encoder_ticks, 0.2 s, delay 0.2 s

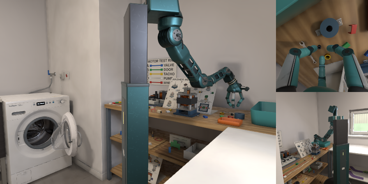R joints -19 40 69 -24 -75 -144, 631 144 82, 3 -1 -100, -96 29 -3, 32, tips 0 -24 152, 21 12 152, -21 12 152. Torso joints 663. Base. Camera -283 -900 296, 20 97 -10, 98 -20 0
1828,2501,2838,1772,1198,405,32,0,-24,152,21,12,152,-21,12,152,663,0,0,2048

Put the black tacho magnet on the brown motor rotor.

1822,2543,2683,1787,1295,420,32,0,-24,152,21,12,152,-21,12,152,663,0,0,2048
